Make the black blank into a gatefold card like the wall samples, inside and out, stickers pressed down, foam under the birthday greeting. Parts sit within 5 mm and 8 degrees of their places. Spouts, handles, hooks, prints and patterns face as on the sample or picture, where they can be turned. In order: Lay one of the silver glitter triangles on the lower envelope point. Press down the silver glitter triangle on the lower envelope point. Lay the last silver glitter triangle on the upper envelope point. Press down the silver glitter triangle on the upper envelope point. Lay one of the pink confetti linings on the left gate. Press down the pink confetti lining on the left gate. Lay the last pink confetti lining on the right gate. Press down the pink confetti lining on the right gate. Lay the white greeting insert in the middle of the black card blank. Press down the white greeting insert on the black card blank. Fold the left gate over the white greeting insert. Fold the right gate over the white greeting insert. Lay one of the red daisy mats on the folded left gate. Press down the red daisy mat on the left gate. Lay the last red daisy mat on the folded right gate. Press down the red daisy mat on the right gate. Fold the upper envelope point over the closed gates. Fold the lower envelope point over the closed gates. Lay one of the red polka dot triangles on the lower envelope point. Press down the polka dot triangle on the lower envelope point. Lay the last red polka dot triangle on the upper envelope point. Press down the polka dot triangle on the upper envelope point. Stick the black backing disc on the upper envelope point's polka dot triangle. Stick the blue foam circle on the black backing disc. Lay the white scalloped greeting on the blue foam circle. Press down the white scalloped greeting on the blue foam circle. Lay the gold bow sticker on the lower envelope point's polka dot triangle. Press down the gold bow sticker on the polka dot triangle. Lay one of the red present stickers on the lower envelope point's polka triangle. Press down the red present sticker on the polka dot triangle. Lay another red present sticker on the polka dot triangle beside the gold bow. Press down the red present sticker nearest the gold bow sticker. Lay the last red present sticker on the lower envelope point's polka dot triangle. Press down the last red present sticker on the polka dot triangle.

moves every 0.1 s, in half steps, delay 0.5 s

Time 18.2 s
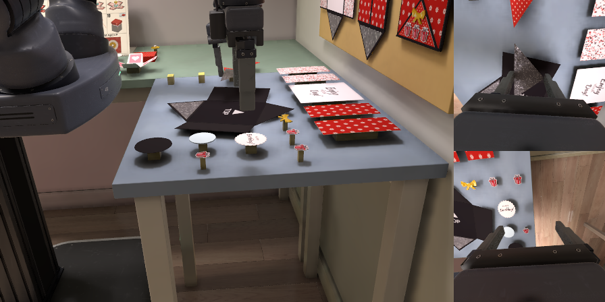C525 R505545394500600500505500400110e443438390 L505563495509600498599490489063e452443502

L533524445499506494500
L520528468498504496500
L507520487499502498500
L500512500
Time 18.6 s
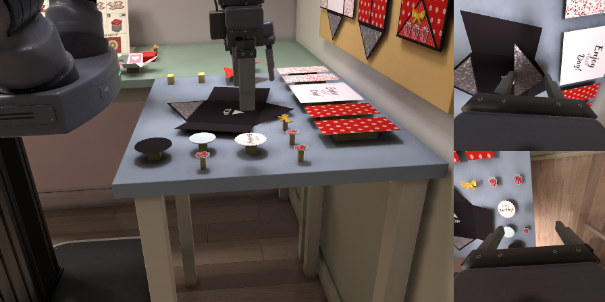C525 R505545394500600500505500400110e443438390 L517563475515599497597485482063e454450491

hold
hold
hold
hold
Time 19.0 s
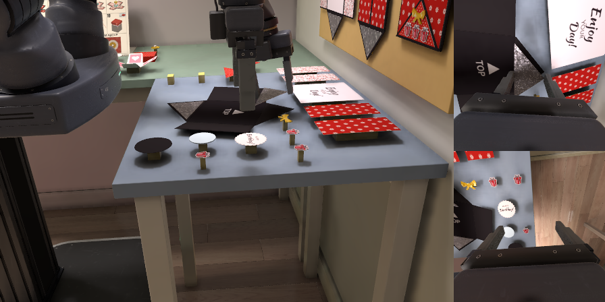C525 R505545394500600500505500400110e443438391 L525567461518598496596482477063e457459483

hold
L499498503
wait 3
L498502501
L499510503
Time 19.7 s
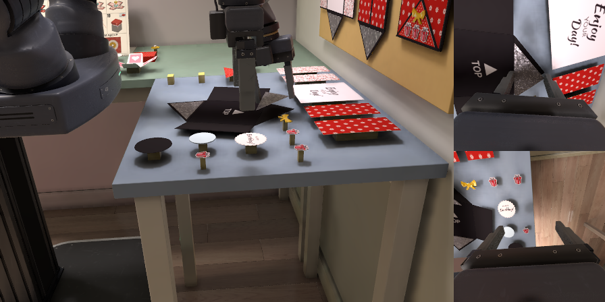C525 R505545394500600500505500400110e443438390 L525569461518598496595482477063e458460483

L501520502
L503526501499502498500
L502520499
L500512500500500500510
L501506502500500500508
L499500503
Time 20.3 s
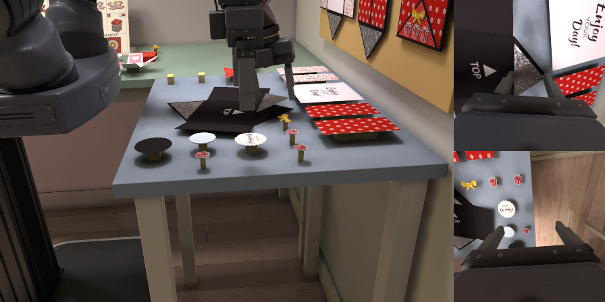C525 R505545394500600500505500400110e443438390 L525570461518598496595482477063e458461483

hold
hold
hold
hold
